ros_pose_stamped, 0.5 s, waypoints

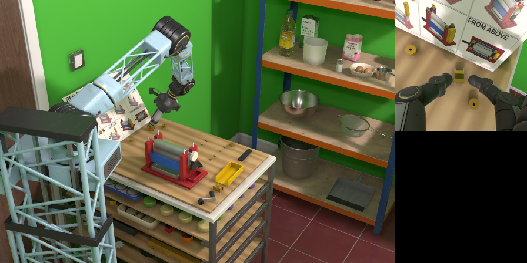R 796 -11 70, 2 56 -83, 99 8 8, 29, tips 0 -29 175, 30 125 157, 0 24 178, -30 121 160. Base. Camera -1330 -820 1347, 83 23 -51, 27 -96 0
pose: {position: {x: 0.7962, y: -0.0106, z: 0.0697}, orientation: {x: -0.640, y: -0.709, z: -0.226, w: 0.189}}
gripper: {position: 0.0294}
thumb: {thumb_x: 0.0000, thumb_y: -0.0285, thumb_z: 0.1755}
index: {index_x: 0.0303, index_y: 0.1245, index_z: 0.1569}
middle: {middle_x: 0.0000, middle_y: 0.0241, middle_z: 0.1777}
ring: {ring_x: -0.0303, ring_y: 0.1212, ring_z: 0.1602}
base: {forward: 0.0000, left: 0.0000, turn_left: 0.000}

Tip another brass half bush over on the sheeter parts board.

pose: {position: {x: 0.7958, y: -0.0120, z: 0.0523}, orientation: {x: -0.641, y: -0.708, z: -0.224, w: 0.195}}
gripper: {position: 0.0301}
thumb: {thumb_x: 0.0000, thumb_y: -0.0279, thumb_z: 0.1756}
index: {index_x: 0.0303, index_y: 0.1242, index_z: 0.1564}
middle: {middle_x: 0.0000, middle_y: 0.0256, middle_z: 0.1781}
ring: {ring_x: -0.0303, ring_y: 0.1252, ring_z: 0.1562}
